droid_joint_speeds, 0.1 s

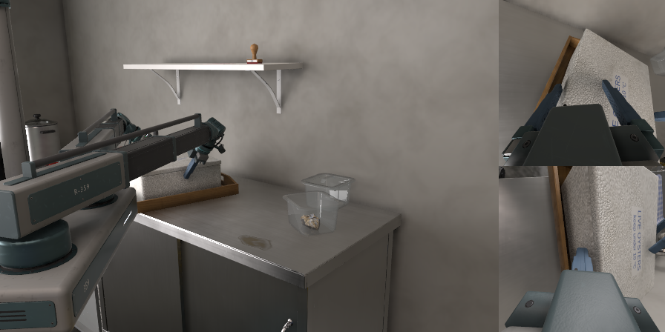R joints -68 229 236 36 -82 -137, 258 716 114, -48 34 -81, -25 83 50, 0. L joints 95 145 140 47 -79 -42, 150 917 145, 69 26 -67, 66 -60 45, 80. Torso joints 718. Camera 423 -972 563, 5 97 -24, 100 -5 -2

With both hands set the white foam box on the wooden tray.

[0.00, 0.000, 0.000, 0.00, 0.00, 0.00, 0.94, 0.00, 0.000, 0.000, 0.00, 0.00, 0.00, 0.00, 0.000]
